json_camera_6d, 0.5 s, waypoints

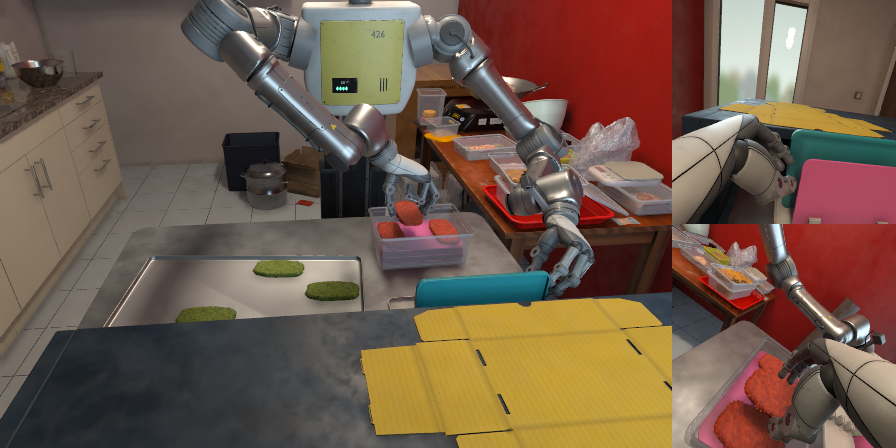R 166 -35 1082, 3 87 49, 99 -8 8, 56, tips 13 14 133, 26 86 136, 7 86 135, -11 45 62. L 359 105 833, -60 79 -9, -37 -18 91, 15, tips 16 -35 134, 25 -66 136, 7 -66 135, -11 -44 71. Base. Camera 614, -1 -87 -48
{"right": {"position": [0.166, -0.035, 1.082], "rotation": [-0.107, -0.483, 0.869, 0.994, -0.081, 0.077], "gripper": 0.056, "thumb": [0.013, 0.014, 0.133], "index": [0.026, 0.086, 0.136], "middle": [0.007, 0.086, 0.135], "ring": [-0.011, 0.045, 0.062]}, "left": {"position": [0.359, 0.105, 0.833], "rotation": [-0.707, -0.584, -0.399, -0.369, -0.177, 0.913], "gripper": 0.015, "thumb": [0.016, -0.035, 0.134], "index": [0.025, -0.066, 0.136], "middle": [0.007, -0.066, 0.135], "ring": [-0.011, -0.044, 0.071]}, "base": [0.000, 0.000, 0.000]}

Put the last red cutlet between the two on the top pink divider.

{"right": {"position": [0.192, -0.019, 1.094], "rotation": [-0.099, -0.478, 0.873, 0.995, -0.073, 0.073], "gripper": 0.041, "thumb": [0.011, 0.022, 0.133], "index": [0.025, 0.083, 0.135], "middle": [0.007, 0.083, 0.135], "ring": [-0.011, 0.045, 0.062]}, "left": {"position": [0.332, 0.127, 0.845], "rotation": [-0.709, -0.579, -0.403, -0.368, -0.184, 0.911], "gripper": 0.015, "thumb": [0.016, -0.035, 0.134], "index": [0.025, -0.067, 0.135], "middle": [0.007, -0.066, 0.135], "ring": [-0.011, -0.044, 0.072]}, "base": [0.000, 0.000, 0.000]}
